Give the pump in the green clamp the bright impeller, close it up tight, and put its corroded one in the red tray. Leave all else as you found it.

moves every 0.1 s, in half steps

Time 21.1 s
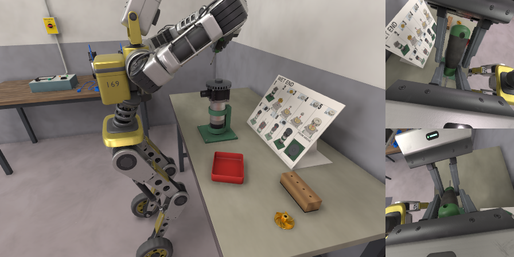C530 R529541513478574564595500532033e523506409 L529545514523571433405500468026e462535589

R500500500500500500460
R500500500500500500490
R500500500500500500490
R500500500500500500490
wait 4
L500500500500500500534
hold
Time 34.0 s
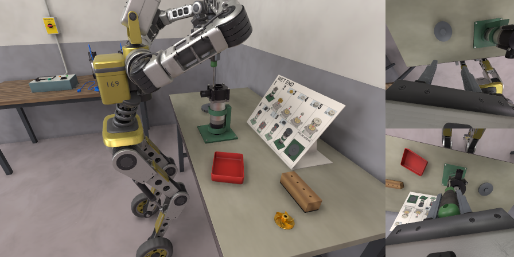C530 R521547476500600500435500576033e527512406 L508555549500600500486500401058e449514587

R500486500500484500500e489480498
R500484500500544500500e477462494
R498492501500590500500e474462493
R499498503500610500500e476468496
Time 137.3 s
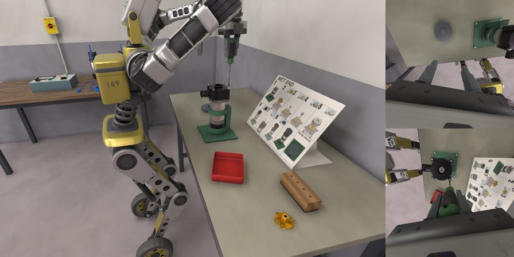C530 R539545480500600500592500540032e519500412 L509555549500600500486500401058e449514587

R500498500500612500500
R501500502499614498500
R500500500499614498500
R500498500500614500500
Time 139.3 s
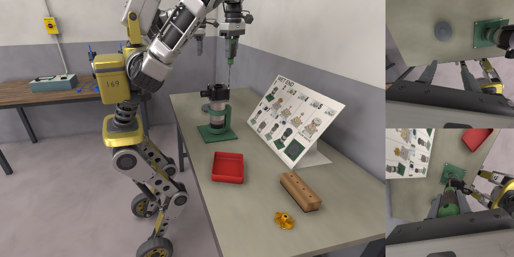C530 R539547480500600500429500430032e510490414 L508555549500600500486500401058e449514587

R500518500500452500500
R500510500501410502500
R500510500499390503500
R501510502499384503500
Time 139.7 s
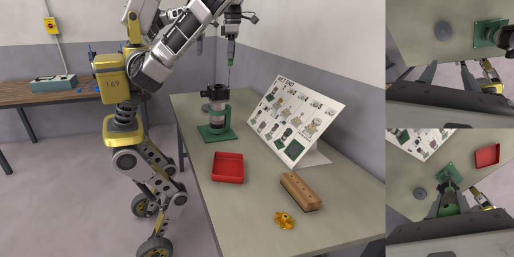C530 R539547480501600500487500401032e514495412 L508555549500600500486500401058e449514587

R500510500499384503500
R500510500499386503500e523526495
R500510500499386503500e521524496
R500510500499384503500e522528498
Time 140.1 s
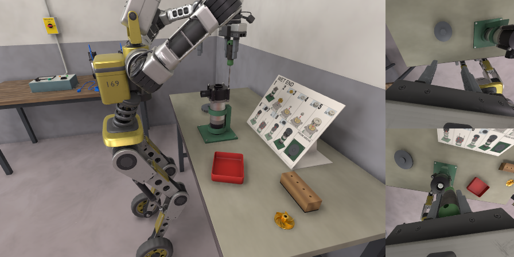C530 R539547480500600500567500426032e519500411 L508555549500600500486500401058e449514587

R500510500499384503500e521530496
R500510500499384503500e521528499
R500510500499384503500
R499510498501386502500
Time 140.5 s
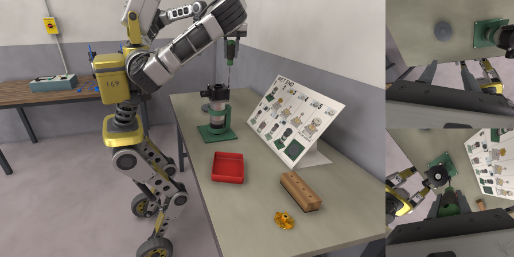C530 R539547480500600500600500503032e523505411 L508555549500600500486500401058e449514587

R499510498501386502500
R500508500499384503500e516524502
R500508500498384501500e514522503
R500510500498386501500e514524503
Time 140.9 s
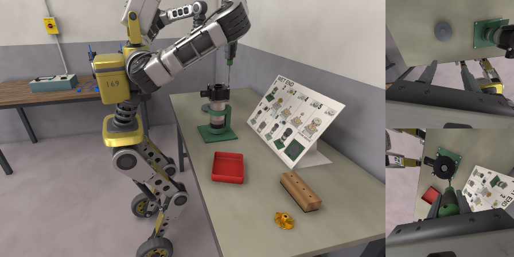C530 R539547480501600500563500578032e526510411 L508555549500600500486500401058e449514587

R502508499499386503500e509518499
R502508499499384503500e503508498
R502510499501384502500e501502497
R502510499500384500500e501502497
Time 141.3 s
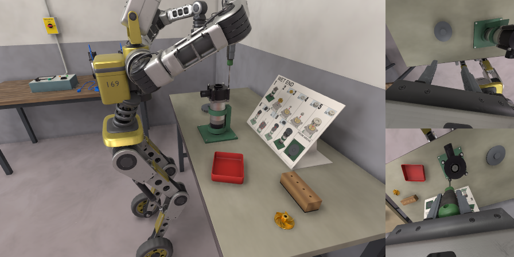C530 R539547480500600500482500598032e527512411 L508555549500600500486500401058e449514587

R502510499500384500500e506510498
R502506499498394501500e510518501
R502496499498434501500
R500486500500482500500e491484501
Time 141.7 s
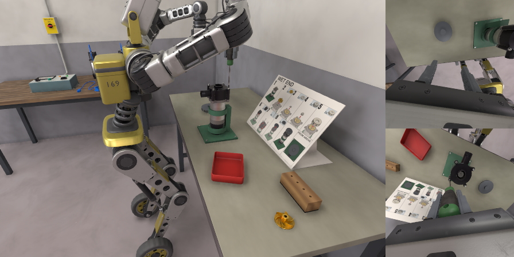C530 R539547480500600500429500570032e528514412 L509555549500600500486500401058e449514587

R500484500500542500500e480466499
R498492501500590500500e482468498
R499498503500610500500e484474498
R501500502500612500500
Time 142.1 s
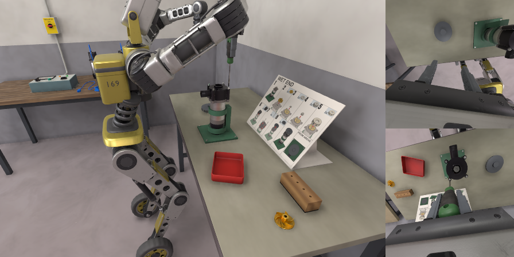C530 R539545480500600500487500599032e525507412 L509555549500600500486500401058e449514587

R500500500500614500500
R500498500502614499500e482476498
R500498500499614498500
R500498500499614498500
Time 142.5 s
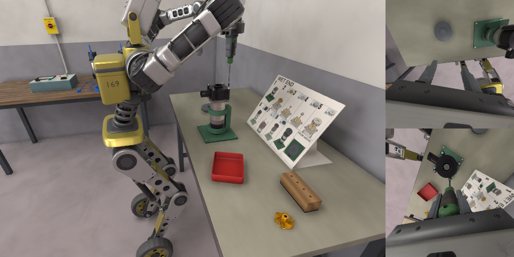C530 R539545480500600499567500574032e521502411 L508555549500600500486500401058e449514587

R501500502500614500500e479474501
R500500500500612500500
R500498500500612500500
R501500502499614498500
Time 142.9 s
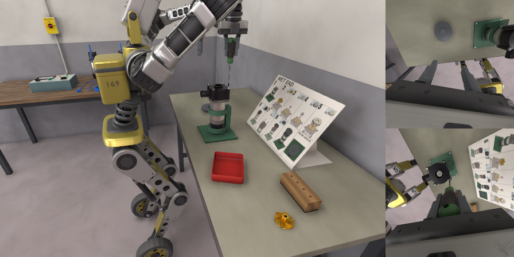C530 R539545480499600500600501498032e517497412 L509555549500600500486500401058e449514587

R503500501499614498500
R500498500501614497500
R499498498502614499500
R501500497500614500500e472474511
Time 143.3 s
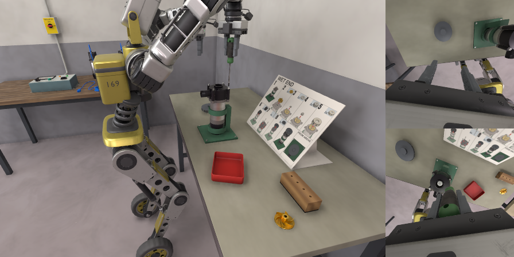C530 R539545480500600500563500423032e512493413 L508555549500600500486500401058e449514587

R502500499498612501500e482484509
R500498500499612498500e495496503
R500500500499614498500e496496500
R499500498500614500500e499498498
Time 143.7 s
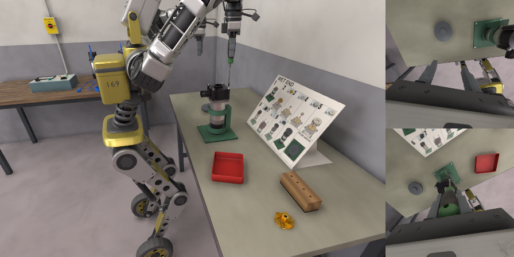C530 R539545480500600500483500402032e509490414 L509555549500600500486500401058e449514587

R499498498500614500500e499498498
R500500500500606500500e500502500
R500500500500566500500
hold
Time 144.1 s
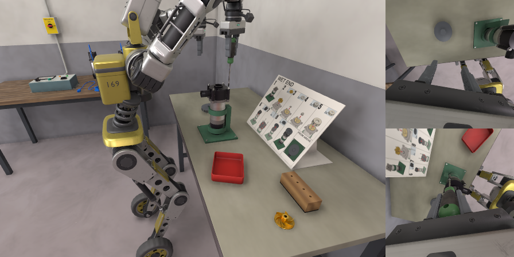C530 R539545480500600500429500430032e509490414 L509555549500600500486500401058e449514587

R500498500500504500500
hold
R500500500
R500502500
R500514500
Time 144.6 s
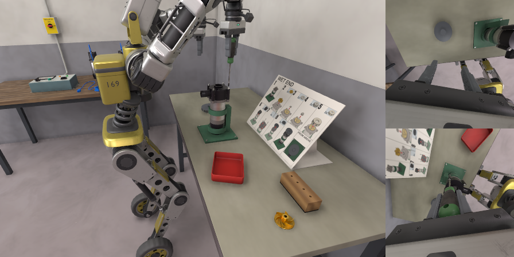C530 R539545480500600500429500430032e509490414 L509555549500600500486500401058e449514587

R500524500500492500500
R502518499500452500500
R500510500500410500500
R502510499499390503500
